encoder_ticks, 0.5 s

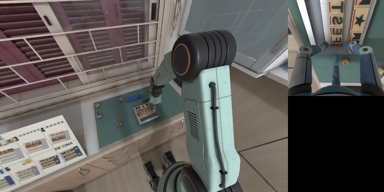R joints 9 23 113 3 34 18, 415 -67 56, -1 0 -100, 87 -49 -1, 41, tips 0 -30 147, 26 16 146, -21 12 146. Torso joints 188. Base. Camera 49 179 685, 60 -26 -75, -40 -92 0
2146,2308,3335,2082,2435,2258,41,0,-30,147,26,16,146,-21,12,146,188,0,0,2048

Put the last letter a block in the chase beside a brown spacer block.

2175,2338,3173,2078,2567,1847,43,0,-30,147,26,15,147,-26,15,146,188,0,0,2048
